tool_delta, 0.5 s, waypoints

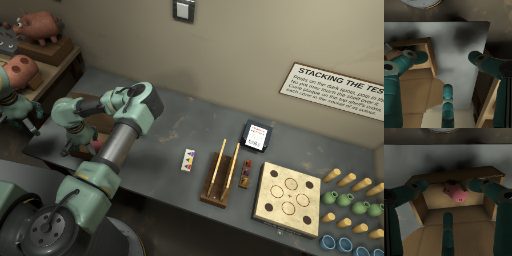R -355 892 474, 1 100 1, -66 0 75, 69, tips 0 -43 146, 37 21 146, -37 21 146. L -543 798 512, 1 100 1, -98 1 -21, 69, tips 0 43 147, 37 -21 146, -37 -21 146. Base. Camera 1034, 5 84 55, 100 -6 0

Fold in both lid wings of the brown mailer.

R489500504500502500501t500500500i500500500m500500500 L494489503499501500501t500500500i500500500m500500500 B503498501
